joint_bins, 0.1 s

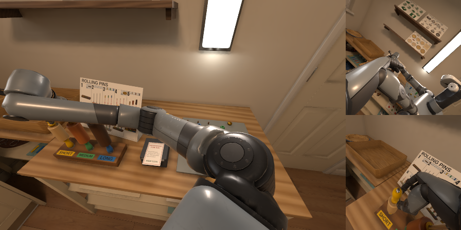R joints 68 24 -44 77 31 -91 93, 734 -37 226, 15 31 -94, 79 -61 -8, 9, tips 17 29 123, 25 65 125, 6 45 66, -13 43 58. L joints 16 59 68 114 -39 102 -105, 169 296 546, -27 -93 -24, -96 28 -1, 96, tips 17 13 122, 29 -106 123, 6 -107 125, -18 -107 121. Torso joints 583. Base. Head -49 40. Camera 106 -64 568, 50 -58 -64, -76 -65 0

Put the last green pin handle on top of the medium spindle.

126 134 133 135 130 124 125 55 128 125 128 128 131 128 128 128 130 128 128 130 128 128 128 128 128 128 128 255 128 128 128 128 128 128 128 128 128 128 128 128 128 128 128 128 128 128
